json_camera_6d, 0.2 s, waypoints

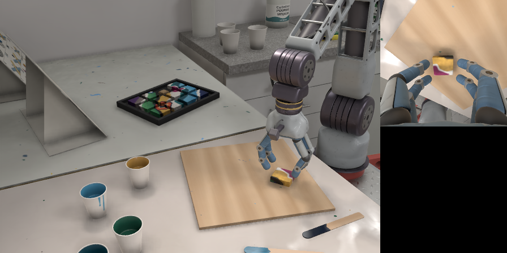R 230 94 947, 4 88 46, -84 -22 49, 53, tips 18 -34 146, 18 35 147, -18 35 146, -18 -34 147. Camera 1484, -5 -88 -47
{"arm": {"position": [0.230, 0.094, 0.947], "rotation": [-0.533, 0.412, -0.739, -0.845, -0.217, 0.489], "gripper": 0.053, "thumb": [0.018, -0.034, 0.146], "index": [0.018, 0.035, 0.147], "middle": [-0.018, 0.035, 0.146], "ring": [-0.018, -0.034, 0.147]}}

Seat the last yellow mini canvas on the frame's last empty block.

{"arm": {"position": [0.232, 0.108, 0.955], "rotation": [-0.547, 0.410, -0.730, -0.836, -0.224, 0.501], "gripper": 0.057, "thumb": [0.018, -0.036, 0.146], "index": [0.018, 0.036, 0.147], "middle": [-0.018, 0.037, 0.146], "ring": [-0.018, -0.037, 0.147]}}
